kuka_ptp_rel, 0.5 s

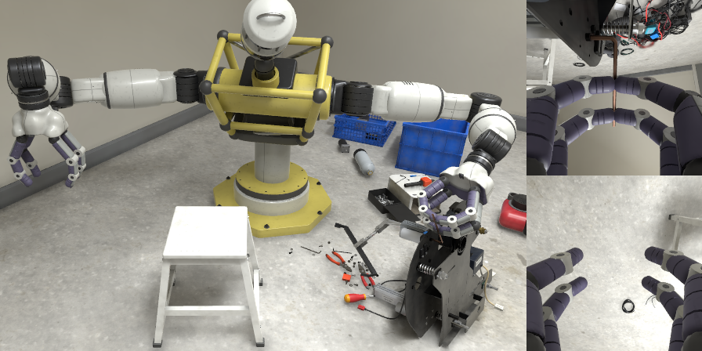R joints 119 62 -67 94 -87 115 113, 780 -590 511, 0 0 -100, -16 99 0, 105, tips 29 -65 234, 29 65 235, -29 65 235, -29 -65 235. L joints 133 105 -102 120 -64 40 51, 743 602 458, 70 -50 -51, 63 77 11, 0, tips 29 11 210, 29 -10 210, -29 -10 210, -29 11 211. Torso joints 14. Camera 1892 290 1221, -86 -15 -49, -18 98 2

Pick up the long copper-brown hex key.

R: GRIP(105.5)
L: PTP_REL {A1 -0.24, A2 -0.05, A3 -0.06, A4 0.22, A5 -0.21, A6 -0.37, A7 0.16}
